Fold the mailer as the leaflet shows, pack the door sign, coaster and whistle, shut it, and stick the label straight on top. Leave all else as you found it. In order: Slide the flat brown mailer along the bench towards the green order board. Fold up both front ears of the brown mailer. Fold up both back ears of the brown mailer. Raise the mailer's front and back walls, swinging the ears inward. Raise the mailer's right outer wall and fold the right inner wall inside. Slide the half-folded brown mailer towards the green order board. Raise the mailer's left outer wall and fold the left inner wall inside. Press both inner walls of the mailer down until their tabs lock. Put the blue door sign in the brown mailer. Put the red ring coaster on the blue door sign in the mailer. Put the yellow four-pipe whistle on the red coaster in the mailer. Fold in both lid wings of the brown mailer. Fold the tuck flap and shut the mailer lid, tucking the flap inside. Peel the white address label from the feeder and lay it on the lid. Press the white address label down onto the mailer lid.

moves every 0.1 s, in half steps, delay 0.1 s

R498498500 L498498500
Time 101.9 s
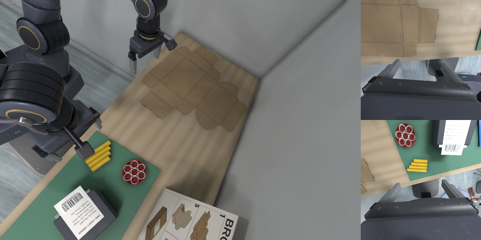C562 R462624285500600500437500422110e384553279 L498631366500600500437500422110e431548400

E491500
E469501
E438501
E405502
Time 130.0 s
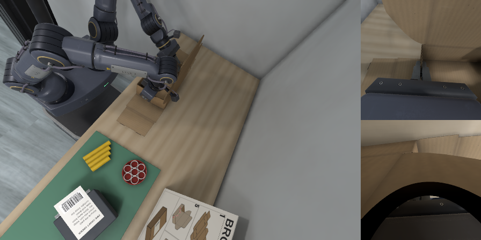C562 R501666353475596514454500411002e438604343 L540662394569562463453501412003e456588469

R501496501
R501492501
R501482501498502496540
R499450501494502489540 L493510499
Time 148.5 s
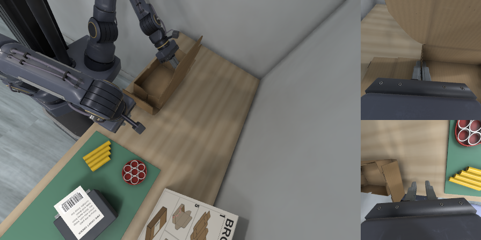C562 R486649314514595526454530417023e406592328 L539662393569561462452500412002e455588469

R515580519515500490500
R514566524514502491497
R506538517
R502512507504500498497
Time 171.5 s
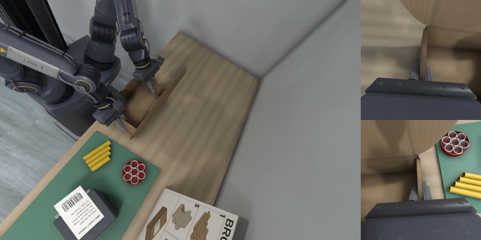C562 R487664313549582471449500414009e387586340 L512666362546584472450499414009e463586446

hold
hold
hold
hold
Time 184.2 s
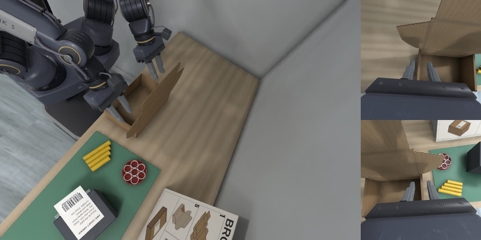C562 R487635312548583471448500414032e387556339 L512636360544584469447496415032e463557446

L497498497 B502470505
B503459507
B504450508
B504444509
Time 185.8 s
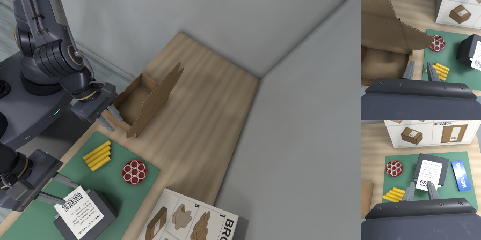C562 R460635254551583475456500410032e359556273 L481636304547584473455496411032e425557387

hold
hold
hold
hold
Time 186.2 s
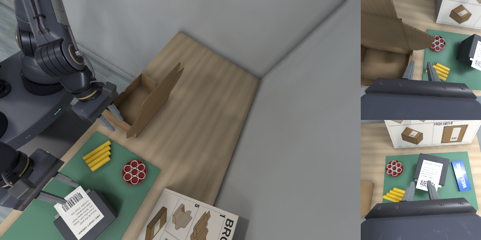C562 R460635254551583475456500410032e359556273 L481636304546584473455496411032e425557387

hold
E512500
E537500
E564500
E577500
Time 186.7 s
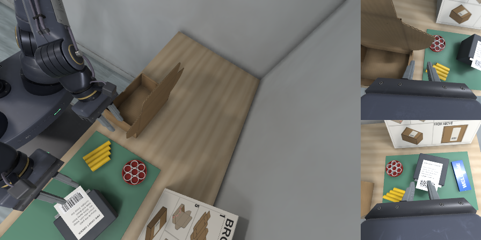C562 R460635254551583475456500410032e359556273 L481636304546584473455496411032e425557386

E567500
hold
hold
hold
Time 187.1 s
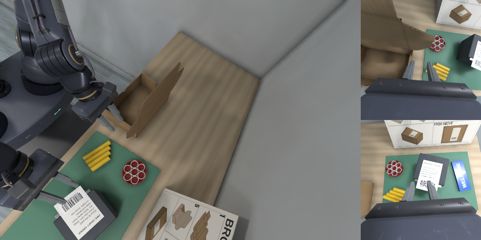C562 R460635254551583475456500410032e359556273 L481636304546584473455496411032e425557386

hold
hold
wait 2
R490508465504498511509 L495484526504510500500
R484518431510496524519 L494472550507522502500
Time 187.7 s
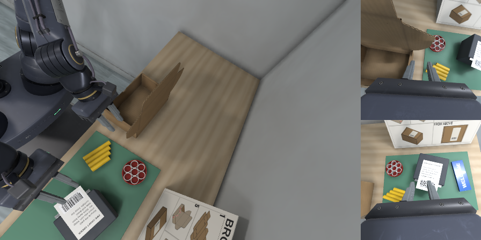C562 R460635254551583475456500410032e359556273 L481636304546584473455496411032e425557386

R480520417514496529500 L507472555510528503500
R481518419513494527526 L525478552512532502500
R480518416513494527500 L532480550512534504500
R478518418511494528509 L533482551512534504500
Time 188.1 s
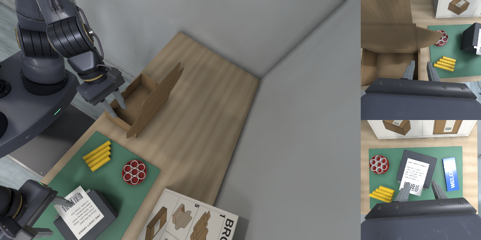C562 R457639237534593484459499409060e366558268 L483631315540587470438501421032e422558397

R478518418511496528500 L535482551512534502500
R479520420511496528509 L535484551513534501500
R481524419511496528500 L533484551513534501500
R481530426510496526500 L533482551513534501500
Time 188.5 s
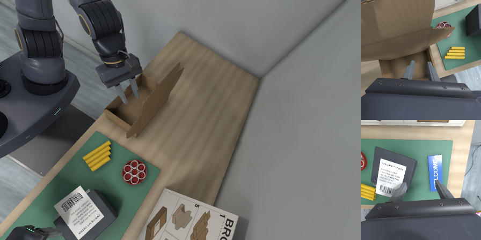C562 R453644219514599494463499407078e379564261 L491628326530590470420506440032e421558400

R486544449507496517500 L533482550512534502500
R492552473504498509500 L533482551512534502500
R496534491 L533484551513532501500
R497510499500500500503 L534484553513534501500
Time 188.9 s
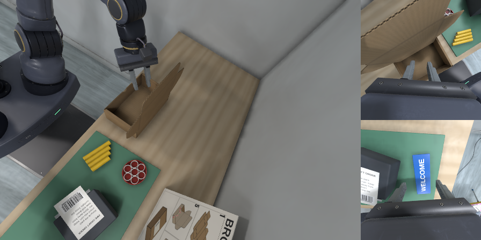C562 R450653207500600500465500406078e390573253 L499624337521594471407509463032e423559399

L531482552512534504500
L533482551512532504500
L536484552512532502500
L535484555513534501500
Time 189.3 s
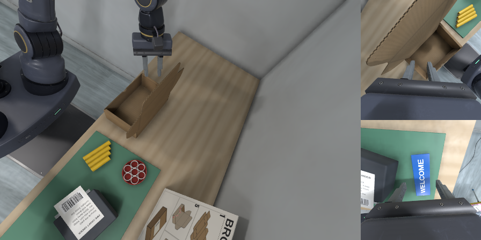C562 R450655207500600501465500406081e390573253 L507620350511597477401509491032e430560395

L534482553513534501500
L535484551512534502500
L537488544512534502500
L540490536512534502497
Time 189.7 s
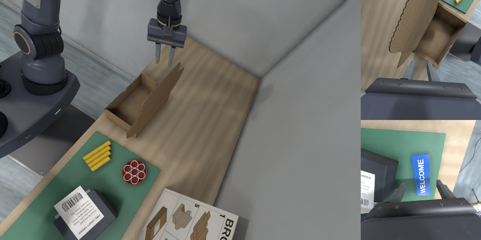C562 R450655207500600500465500406081e390573253 L514617360505598483401508515032e436561392

L547494520513534501500
L550502506513532501497
L553508492512532502500
L551510486512530502500
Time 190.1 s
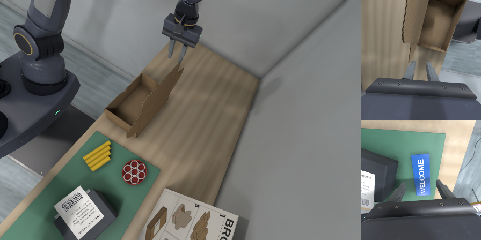C562 R450655207500600500465500406081e390573253 L526616365499600493410503543029e452569383

L530508488506518500500
L509502496502506499500
hold
hold
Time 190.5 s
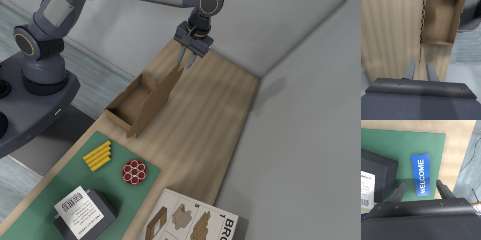C562 R450655207500600500465500406081e390573253 L532618363498600497415500553029e457573380

R498530501
R496560501
R496562501
R498544501
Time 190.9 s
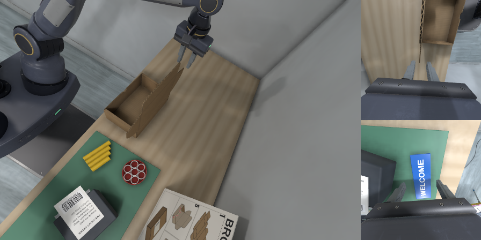C562 R449661207500600500465500406081e391574252 L532618363498600497415500553029e457573380

R498522501
hold
hold
R498498501500500500460
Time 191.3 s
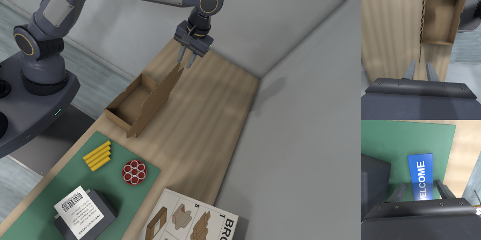C562 R449667207500600500465500406081e393576251 L532618363498600497415500552029e457573380

R498498501500500500460
R500498500499500498460
hold
R498498501500500500460
R498500501500500500460
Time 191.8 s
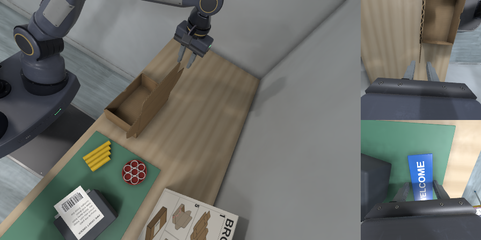C562 R450667207500600500465500406056e393576251 L532618363498600497415500552029e457573380

R498500501500500500490
R498500501500500500490
R498500501500500500490
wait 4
R498456501
R499414503
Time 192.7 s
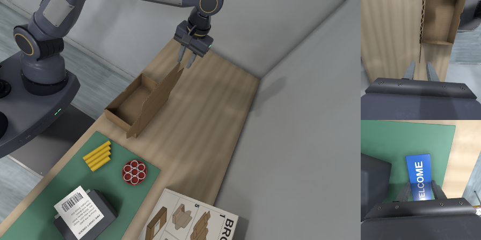C562 R449666207500600500465500406054e393576251 L532618363498600497415500552029e457573380

R498398512498498501500
R500406528500492500500
R505430556500484500500
R508458581501478502500
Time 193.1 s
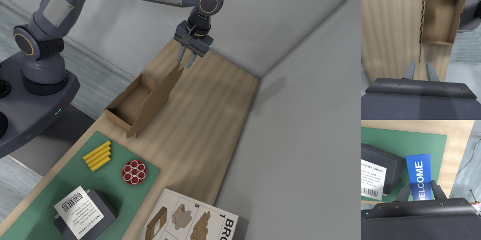C562 R450646211501600500469500405054e387570255 L532618363498600497415500552029e457573380

R512480594501474502500
R511492599500474500500
R510498601500474500500
R509498600500472500500
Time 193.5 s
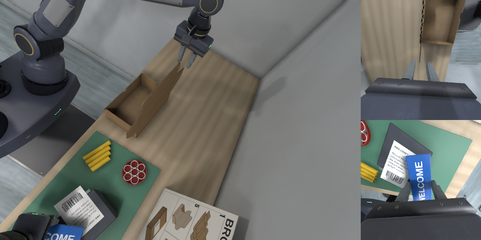C562 R453642235500600499490499400054e382564263 L532618363498600497415500552029e457573380

R510498597502472499500
R509498600502472499500
R509498598500474500500e503492529
R511498599500474500500e508494531
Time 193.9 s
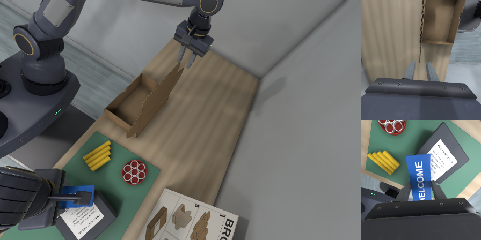C562 R455642254500600500509500400054e381562267 L532618363498600497415500552029e457573380

R511498599500472500500
R510498601502472499500
R512498596502474499500
R516500599500472500500
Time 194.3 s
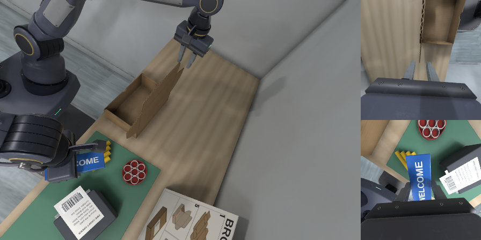C562 R458642276500600500529500404054e382561273 L532618363498600497415500552029e457573380

R526500597500472500500
R534500592500472500500
R545502587502472499500
R553504584502472499500
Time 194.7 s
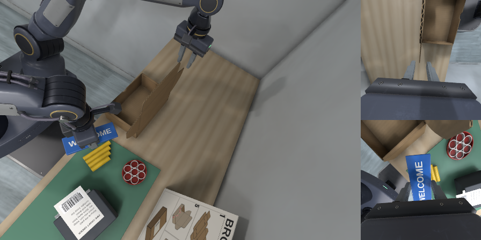C562 R465643297500600499549500413054e389563280 L532618363498600497415500552029e457573380

R556504581500472500500
R556504581499472498500
R556504581501472497500
R557504579502472499500
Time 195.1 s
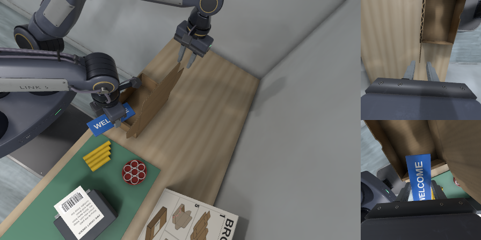C562 R477644315500600499567500425054e403569289 L532618363498600497415500552029e457573380

R557504579500474500500
R557506579500474500500
R554504576501474497500
R547502563501478497500
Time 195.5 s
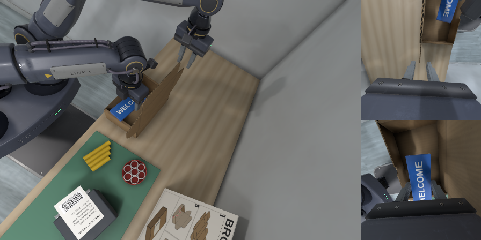C562 R490645332499600500580501441054e416582301 L532618363498600497415500552029e457573380

R526500539499486498500
R509498512
R499494498502500499500
hold
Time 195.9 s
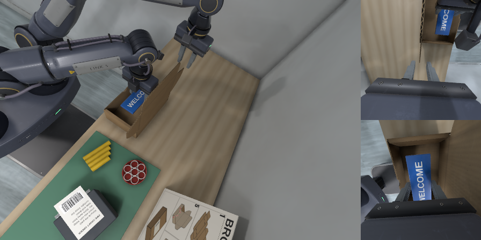C562 R496646339500600499585500448054e423593310 L532618363498600497415500552029e457573380

R496504500
R496534501
R498566501
R497580499
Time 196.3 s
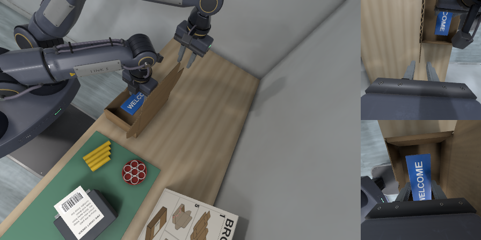C562 R495651340500600500585500448054e423593309 L532618363498600497415500552029e457573380

R497576499
R496564500
R496544500499500498513
R497522499
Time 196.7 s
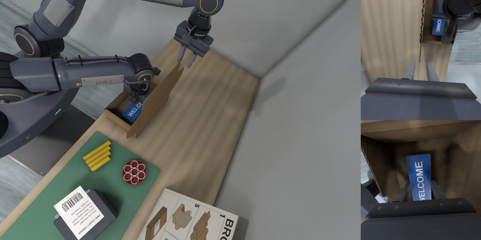C562 R495667340500600500585500447054e425595308 L532618363498600497415500552029e457573380

hold
hold
hold
hold
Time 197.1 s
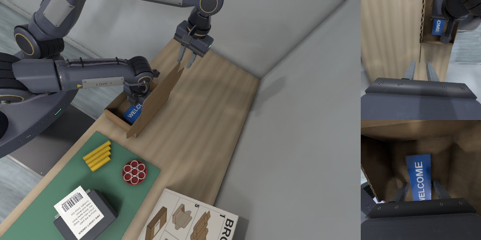C562 R495669340500600500585500448067e425595308 L532618363498600497415500552029e457573380

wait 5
R496496500
hold
hold
hold
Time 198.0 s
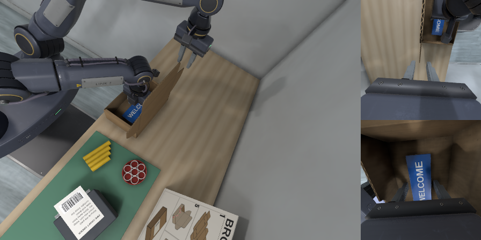C562 R495668340500600500585500448067e425595308 L532618363498600497415500552029e457573380

R497458499
R497416497500500500503
R486400486500504500500
R476414471500506500507
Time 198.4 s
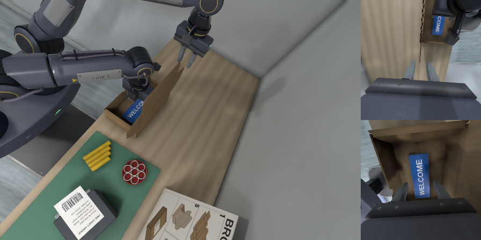C562 R495657339500600500585500447067e423593308 L532618363498600497415500552029e457573380

R460442449500510500500
R446468429500514500506
R440486420500516500500
R440494420501518502505
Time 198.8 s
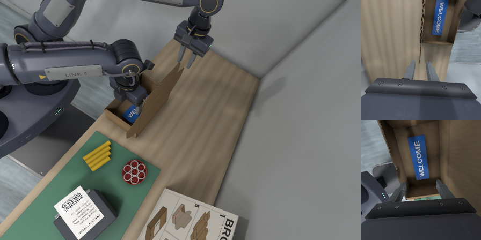C562 R484646325501600500579499439080e411577296 L532618363498600497415500552029e457573380

R439498421501518502500
R439498421500516500506e442456456
R439498421500516500500
R440498420500516500505
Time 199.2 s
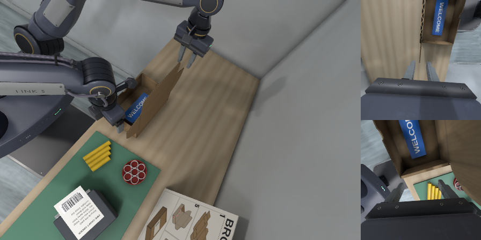C562 R473646310500600500572500430091e402569287 L532618363498600497415500552029e457573380

R440498418500518500500
R440498418498518501506
R442498420498516501500
R454498417501518502504
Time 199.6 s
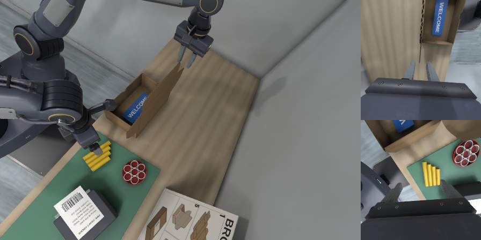C562 R460646292500600500562500421102e388562278 L532618363498600497415500552029e457573380

R500498429500522500500
R549498444500524500500
R580500464500522500500
R593500480498520501500
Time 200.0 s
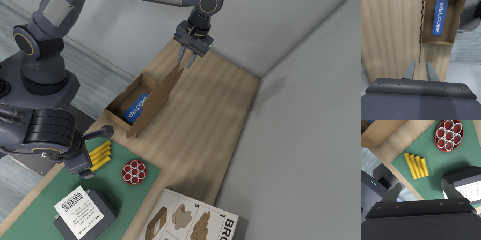C562 R464646278500600500548500412106e387563274 L532618363498600497415500552029e457573380

R596500488498518501500
R594500488500516500500
R596504488499516498500
R593512489499516498500
